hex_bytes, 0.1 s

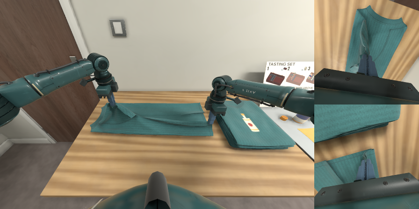R 281 447 395, 1 98 -17, -1 -17 -98, 3. L -227 364 447, 0 100 5, -1 -5 100, 3. Base. Head 0 40. Camera 524, 0 64 77, 100 0 0

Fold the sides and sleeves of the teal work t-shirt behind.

7FE7C181E7EB804801FFF7F98738687DF7FC7FFF21800800800800800
